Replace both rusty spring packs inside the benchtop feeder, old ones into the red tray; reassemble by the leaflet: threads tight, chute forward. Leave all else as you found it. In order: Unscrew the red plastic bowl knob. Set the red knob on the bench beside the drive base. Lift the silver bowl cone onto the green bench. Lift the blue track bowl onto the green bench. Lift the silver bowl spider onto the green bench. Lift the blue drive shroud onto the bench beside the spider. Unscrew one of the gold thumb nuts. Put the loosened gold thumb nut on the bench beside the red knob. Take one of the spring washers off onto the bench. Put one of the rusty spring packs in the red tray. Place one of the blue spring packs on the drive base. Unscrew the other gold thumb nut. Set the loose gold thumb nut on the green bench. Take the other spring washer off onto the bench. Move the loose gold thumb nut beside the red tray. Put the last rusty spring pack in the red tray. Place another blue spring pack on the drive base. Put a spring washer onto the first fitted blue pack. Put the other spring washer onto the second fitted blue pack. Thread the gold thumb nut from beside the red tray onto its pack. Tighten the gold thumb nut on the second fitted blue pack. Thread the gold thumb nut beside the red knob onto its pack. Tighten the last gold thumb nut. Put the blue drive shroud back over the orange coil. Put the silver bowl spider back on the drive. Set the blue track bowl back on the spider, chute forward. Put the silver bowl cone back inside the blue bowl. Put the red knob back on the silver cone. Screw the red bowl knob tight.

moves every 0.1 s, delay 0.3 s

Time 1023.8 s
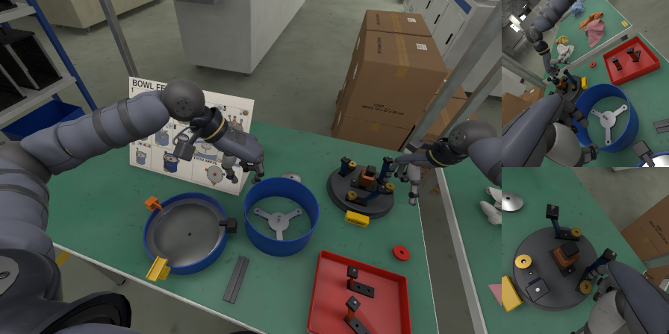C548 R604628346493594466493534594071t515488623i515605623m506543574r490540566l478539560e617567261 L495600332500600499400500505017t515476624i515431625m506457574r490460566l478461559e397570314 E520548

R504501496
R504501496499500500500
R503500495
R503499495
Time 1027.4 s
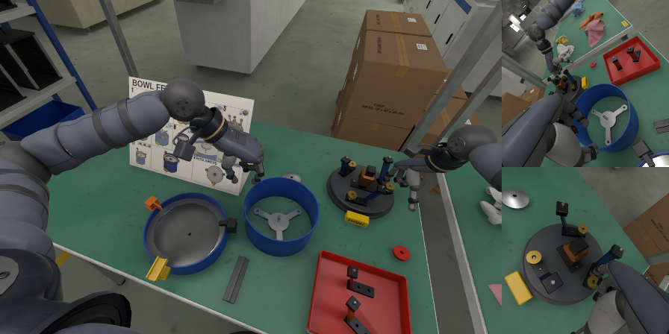C548 R602628342494593465494535593074t515488623i514611621m506543574r490540566l478539560e619567258 L495600332500600500400500505017t515476624i515431625m506457574r490460566l478461559e397570314 E520548

R507500500i499495502
R507500499
R506500498i498494502
R506500496i498494502
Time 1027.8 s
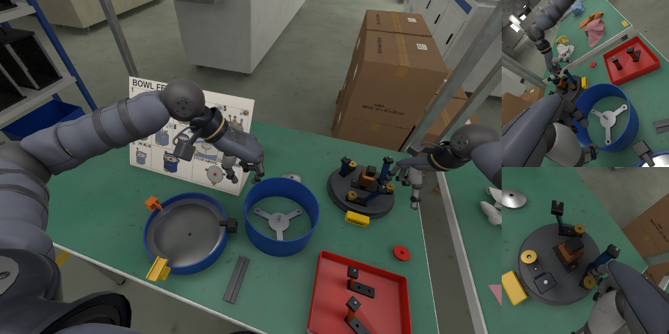C548 R604628343494593465493535594073t515488623i516609623m506543574r490540566l478539560e619567258 L495600332500600499400500505017t515476624i515431625m506457574r490460566l478461559e397570314 E520548

R506500495i498493502
R505500494
R504501494i500493502
R502501493
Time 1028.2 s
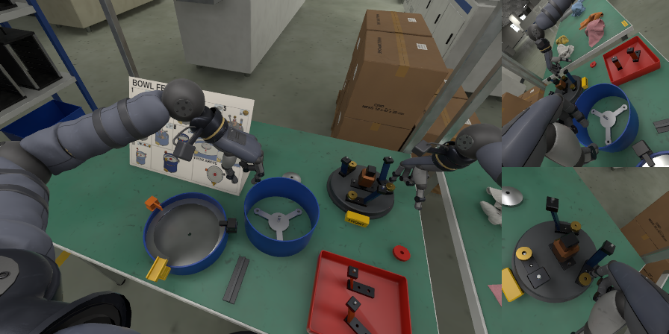C548 R606628342494594465494535594072t515488623i514607623m506543574r490540566l478539560e620567257 L495600332500600499400500505017t515476624i515431625m506457574r490460566l478461559e397570314 E520548

R501500493i502495502
R499500494
R498500494i503498501
R497500494i503500500
